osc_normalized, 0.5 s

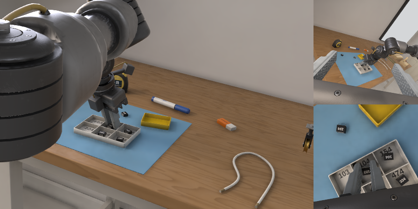R 711 -68 23, 37 -11 -92, -28 -96 0, 17. L 508 321 288, 67 -74 -7, -69 -66 31, 110. Camera -209 -501 536, 87 29 -41, 36 -92 11

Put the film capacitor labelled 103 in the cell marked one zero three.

[-0.002, 0.210, 0.119, -0.001, -0.002, 0.295, 0.74, 0.000, 0.000, 0.000, 0.000, 0.000, 0.000, -1.00]
